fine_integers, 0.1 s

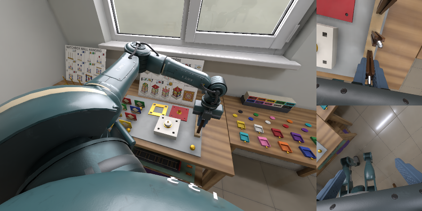R 361 -208 382, 0 0 -100, 0 -100 0, 110. L 470 183 98, 0 0 -100, 50 -87 0, 14. Base. Head 48 42. Camera 85 63 526, 49 56 -67, 75 -66 0
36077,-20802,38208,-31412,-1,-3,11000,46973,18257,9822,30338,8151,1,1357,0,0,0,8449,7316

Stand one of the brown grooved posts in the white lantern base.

36093,-20803,38230,-31413,0,1,11000,46972,18259,10522,30323,8154,-1,0,-2,-4,-2,8445,7317
